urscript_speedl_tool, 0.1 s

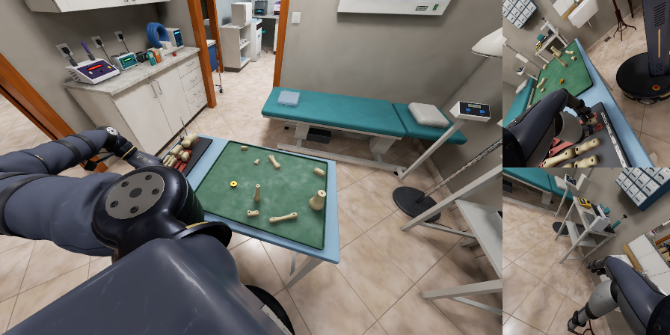R 570 305 -248, 0 100 0, 87 0 49, 96, tips 15 -12 123, 21 106 124, 4 106 125, -13 107 122, -28 104 102. L -370 529 401, 1 100 0, -97 1 24, 8, tips 15 -34 125, 24 -57 127, 7 -57 125, -10 -40 60, -21 -40 55. Base. Head 51 48. Camera 590, 0 74 67, 100 0 0

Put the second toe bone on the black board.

speedl(in_tool([0.000, 0.000, 0.000, 0.00, 0.00, 0.00]), a=5) # right
rq_move(0) # right
set_thumb([0.000, 0.000, 0.000]) # right
set_index([0.000, 0.000, 0.000]) # right
set_middle([0.000, 0.000, 0.000]) # right
set_ring([0.000, 0.000, 0.000]) # right
set_little([0.000, 0.000, 0.000]) # right
speedl(in_tool([0.000, 0.006, 0.008, 0.00, 0.00, 0.00]), a=5) # left
rq_move(255) # left
set_thumb([0.000, 0.000, 0.000]) # left
set_index([0.000, 0.000, 0.000]) # left
set_middle([0.000, 0.000, 0.000]) # left
set_ring([0.000, 0.000, 0.000]) # left
set_little([0.000, 0.000, 0.000]) # left
set_base([0.000, 0.000, 0.00])
set_head([0.00, 0.00])
